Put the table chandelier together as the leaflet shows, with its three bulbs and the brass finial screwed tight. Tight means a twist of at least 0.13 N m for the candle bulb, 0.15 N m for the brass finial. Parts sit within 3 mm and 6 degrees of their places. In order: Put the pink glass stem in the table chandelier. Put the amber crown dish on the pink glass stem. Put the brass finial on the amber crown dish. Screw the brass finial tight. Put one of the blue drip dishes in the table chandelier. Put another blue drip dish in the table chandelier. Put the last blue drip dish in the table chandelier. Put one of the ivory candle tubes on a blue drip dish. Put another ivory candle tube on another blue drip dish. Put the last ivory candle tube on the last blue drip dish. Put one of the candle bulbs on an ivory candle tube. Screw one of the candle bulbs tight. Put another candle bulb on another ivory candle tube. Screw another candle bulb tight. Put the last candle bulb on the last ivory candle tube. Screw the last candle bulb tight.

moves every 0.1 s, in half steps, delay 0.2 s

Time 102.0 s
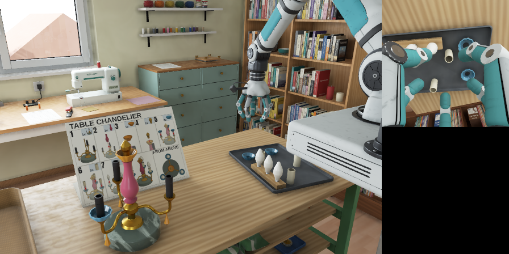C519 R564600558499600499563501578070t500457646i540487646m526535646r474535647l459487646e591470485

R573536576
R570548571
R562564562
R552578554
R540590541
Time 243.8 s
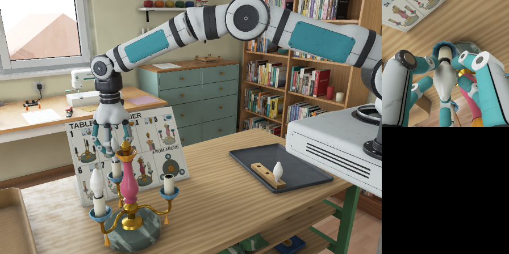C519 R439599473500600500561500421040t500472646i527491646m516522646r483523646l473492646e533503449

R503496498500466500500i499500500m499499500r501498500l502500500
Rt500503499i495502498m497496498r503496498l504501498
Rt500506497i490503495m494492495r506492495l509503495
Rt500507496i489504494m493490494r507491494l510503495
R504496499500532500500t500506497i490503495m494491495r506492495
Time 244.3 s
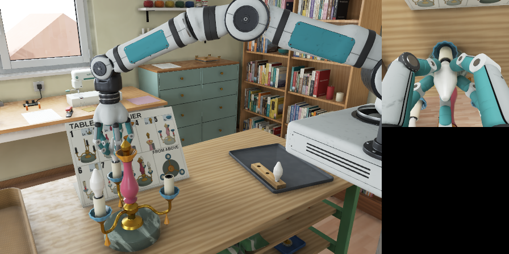C519 R439599473500600500589500455031t500476646i522493646m513519646r486519646l478493646e533504449

R504496499500576500500
R504496499500600500500
R504496499500606500500t500507497i489504495m493491495r506491495l510503496
R504496499500608500500t500509496i487505493m492489493r507489494l513504494
R504496499500608500500i486505493m491488493
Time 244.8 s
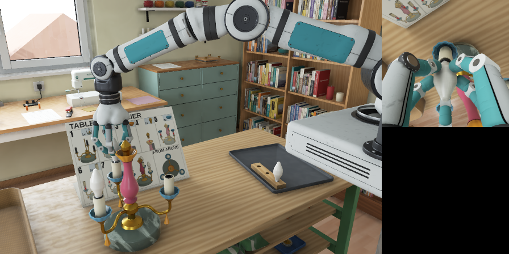C519 R439599473500600500553500415029t500477645i521493645m513518646r487518645l478493645e533504449

R504496499500608500500r508489494
R504496499500608500500
R504496499500608500500r508489493l513504493
R504496499500608500500
R504496499500608500500
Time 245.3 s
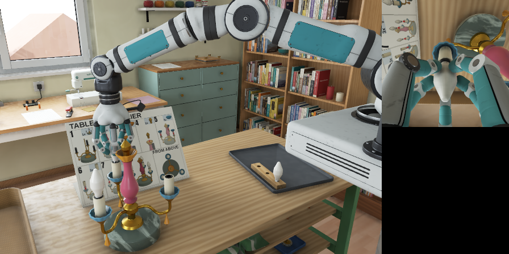C519 R439599473500600500457500410028t500477645i521493645m513518646r487518645l479493645e533503449

R504496499500608500500
R504496499500608500500
R504496499500608500500
R504496499500608500500
R504496499500608500500
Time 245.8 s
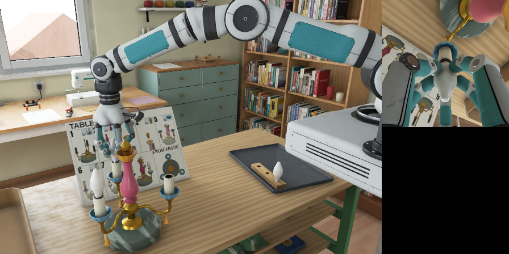C519 R439599473500600500401500487028t500478645i521493645m513518646r487518645l479493645e533504449

R504496499500608500500
R504496499498608501500
R504496499498606501500i486506493l513503494
R503496498500606500500
R503496498500608500500
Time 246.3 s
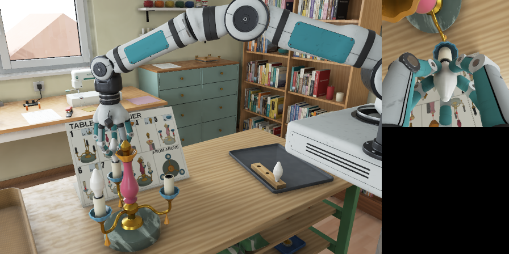C519 R439599473500600500435500576028t500477645i521493646m513518646r487518645l479493645e533504449

R503496498500608500500
R504496499500608500500
R504496499500608500500
R503496498500608500500
R503496498500608500500m491488492r507489493
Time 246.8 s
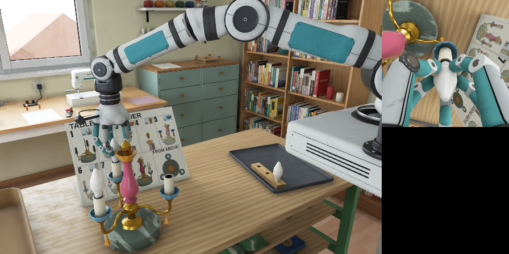C519 R439599473500600500528500596028t500477645i521493646m513518646r487518645l479493645e533504449

R503496498500608500500
R503496498500608500500t500505498i492503496m495493496r504494497l508502497
R503496498500608500500t500501500i499500500m500499500r501499500l501500500
R504496499500592500500t500499500i501500500m500501500r500501500l499500500
R504496499501550502500m500501500
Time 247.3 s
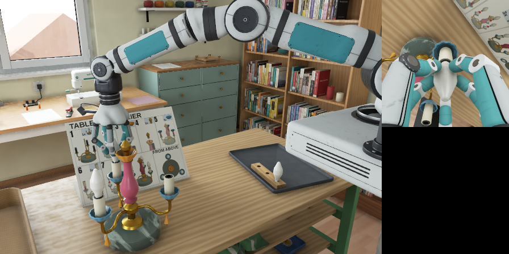C519 R439599473500600500596500529029t500477646i521493646m513518646r487518646l478493646e533504449

Rt500499499i501500499m500501499r499500499l499500499
R503498498500502500500r499500500l499499500
Rt500498500i502500500m501501500r498501500l498499500
Ri501500500r499501500l499499500
R504496499500482500500t500499500
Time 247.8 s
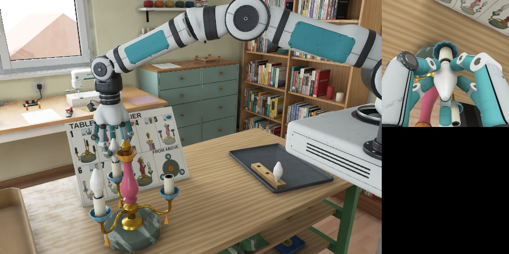C519 R439599473500600500600500497033t500475645i524492646m514520646r486519646l477493645e533504449

R504496499500444500500i501499500m501502500r500501500
R503496501500410500500t500499501i502499501r499502501l498500501
R503498501501396502500t500498501m502502501l498499501
R504498499501396502500i502500501r498502501l498499501
R504496499500396500500
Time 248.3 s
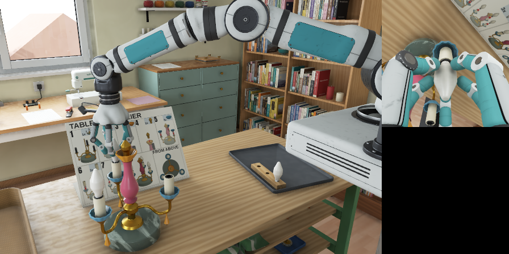C519 R438599473500600500591500542037t500473646i525491646m515522646r485521646l475492646e533504449

R503498498500394500500i501500500l499500500
R503498498500394500500
R503496498500394500500
R504496499500396500500
R504498499500396500500
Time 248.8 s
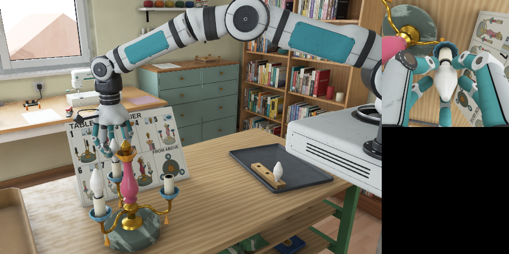C519 R439599473500600500516500599040t500472646i527491647m517522647r483523647l474491646e533504449

R503498501500394500500
R503498501500394500500
R504498499501396502500
R503496498501396502500
R503496498500394500500
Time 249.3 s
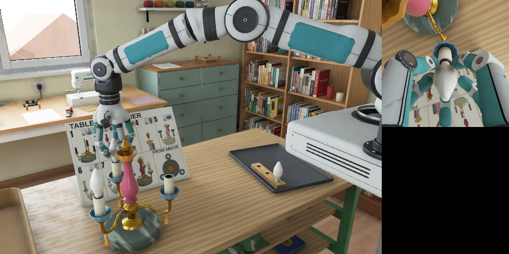C519 R439599473500600500428500569040t500472646i527491647m517522647r483523647l473491646e533504449

R504498499500394500500
R504498499500394500500
R504496499500396500500
R503498498500396500500
R502498499501394502500t500502500i497501500m498497500r502498500l502501500
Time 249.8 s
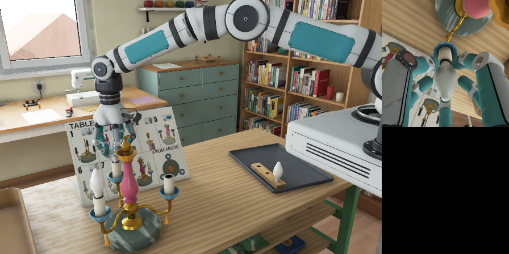C519 R439599473500600500402500479040t500472646i527491647m517522647r483523647l473491646e533504449

R503498498501394502500t500504500i495501500m497496500r503496500l504501500
R504496499500412500500t500504500m496495500r503496500
R504496499500450500500t500504500i495502500m496495500r503496500l504501500
Rt500504500i495502500r503496500l504501500
Rt500501500i499500500m499498499r501499500l500501500
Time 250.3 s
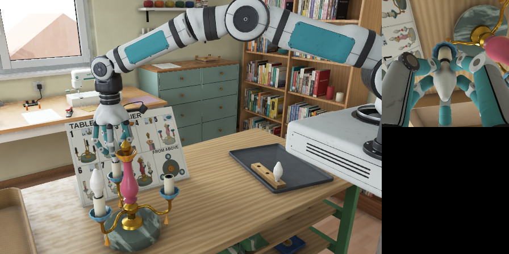C519 R439599473500600499453499412032t500476646i523492647m514519647r486520647l476492646e533504449

Rt500504498i493502496m495493496r505494496l506502497
R503498501500518500500t500508496i487504493m492487492r509489493l512504494
R503498501500556500500t500512494i483505491m489484490r511485490l517506491
R504498499500590500500r510486491l516505492
R504498499500604500500l515505492
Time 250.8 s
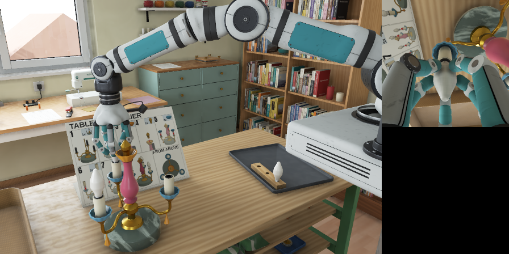C519 R439599473500600499447500415029t500477646i521493647m513518647r487518647l478493646e533504449

R504498499500606500500
R504498499500606500500
R504498499500604500500
R504496499500588500500
R504496499500572500500
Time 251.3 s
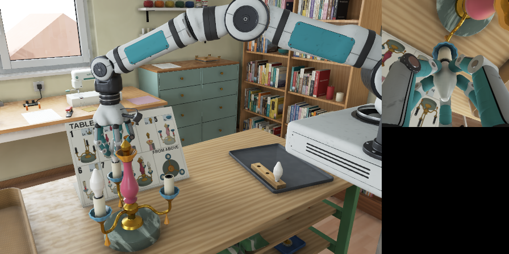C519 R438599473500600500400500494028t500477646i521493646m513517647r487518646l478493646e533504449

R504498499500562500500
R504498499500562500500i485507491m487487490r507485491l515502492
R504496499500562500500
R504496499500558500500i486510491m485488490l516499492
R504496499500544500500m485489491r505484492
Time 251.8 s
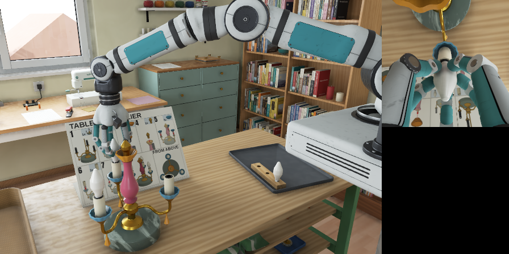C519 R438600473500600500417500556028t500478646i520491646m515516647r489519646l478495646e533504449

R504496499500530500500i486512492r504483492l516498493
R504496499500524500500m483490491r502482492l516497493
R504498499500496500500i487514492m482491491l516496493
R504498499i488515492m481492491r501481492l517495493
hold
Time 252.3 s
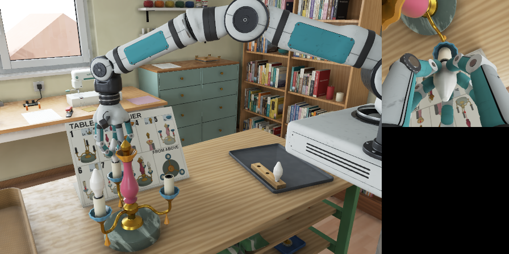C519 R438600473500600500437500578028t500478646i519490646m516514647r490520646l478496646e533504449

Ri489515491m482492491l518495492
hold
Rt500508496i491509494m488493494r502487494l513497494
Rt500502499i497502499m496498499r500496499l504499499
Rt500499500i500499500m501500500r500501500l499500500
Ri500499500
Rt500499500i501500500m500501500r499500500
Rr499500500l499499500
Rt500497500i503499500m501503500r497502500l497498500
Rt500496500i506499500m502507499r495504500l496498500
Ri506499500m502508499r496503500l497498500
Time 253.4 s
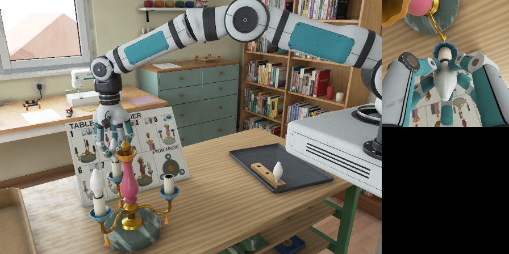C519 R439599473500600500433500574032t500475647i522491647m516517647r488521647l476494646e533504449

Ri504500500m501505499
Ri501501500m500502500r499500500
Rl500499500
hold
Rr499500500
hold
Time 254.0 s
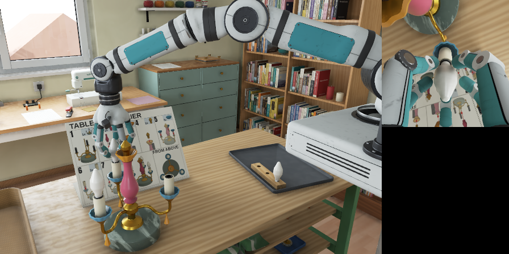C519 R439600473500600500433500574042t500471647i527491647m518524646r483524647l473491646e533504449

R503492498t500498500i502500500m501501500r498502500l498499500
R504476499t500497500l497499500
R504456499501500502500
R504436499m500501500
R513424501500498500500
R544434511500492500500
R575452521500482500500
